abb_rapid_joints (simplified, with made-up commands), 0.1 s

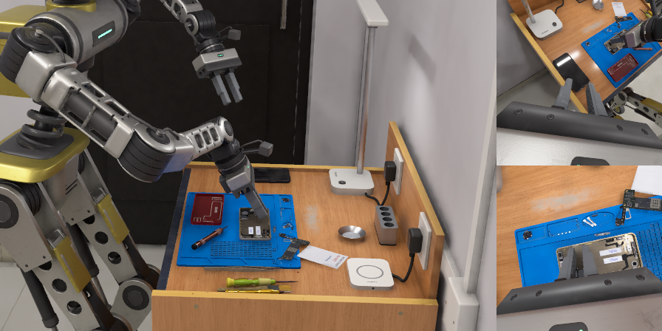R joints 61 15 -94 94 -148 72 76, 459 25 25, 48 12 -87, 25 -97 0, 13. L joints 44 112 -66 143 -98 28 2, 319 294 190, 50 -36 -79, -57 -82 0, 28. Torso joints 387. Base. Camera 797 -1607 825, -20 90 -38, 97 23 3
T_ROB_R: MoveAbsJ [60.9,14.8,-94.2,94.1,-148.3,71.6,75.5], v10, fine, tool0;
T_ROB_R: g_MoveTo 13.3;
T_ROB_L: MoveAbsJ [43.9,111.6,-66.2,142.8,-97.8,27.7,2.0], v10, fine, tool0;
T_ROB_L: g_MoveTo 27.6;
Set_torso [387.4];
Set_base [0.0,0.0,0.0];

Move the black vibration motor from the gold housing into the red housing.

T_ROB_R: MoveAbsJ [61.1,15.0,-94.2,97.2,-148.5,73.6,76.2], v150, fine, tool0;
